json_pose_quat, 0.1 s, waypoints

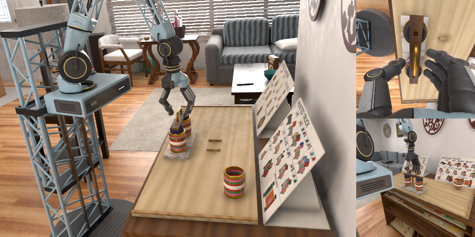R 464 146 187, 5 2 -100, 97 22 6, 49, tips 0 -38 176, 30 35 178, 0 34 178, -30 34 178. Base. Camera 1045 -1046 723, -41 82 -40, 91 41 -7
{"arm": {"position": [0.464, 0.146, 0.187], "rotation": [0.016, 0.622, 0.782, 0.024], "gripper": 0.049, "thumb": [0.000, -0.038, 0.176], "index": [0.030, 0.035, 0.178], "middle": [0.000, 0.034, 0.178], "ring": [-0.030, 0.034, 0.178]}, "base": [0.000, 0.000, 0.000]}

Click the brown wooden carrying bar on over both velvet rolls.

{"arm": {"position": [0.465, 0.146, 0.224], "rotation": [0.016, 0.622, 0.782, 0.023], "gripper": 0.048, "thumb": [0.000, -0.037, 0.176], "middle": [0.000, 0.035, 0.178]}}
